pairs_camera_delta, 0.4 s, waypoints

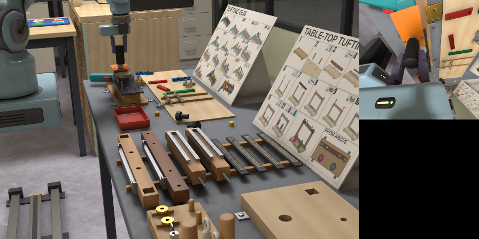R -198 -249 1699, 4 94 34, 97 -13 23, 28. Base. Camera 1218, -4 -94 -33

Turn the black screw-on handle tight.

position x=-4 y=+5 z=-11 rotation rx=+2.8 ry=+52.6 rz=+18.4 grip=-10 | base forward=+0 left=+0 turn_left=+0.0
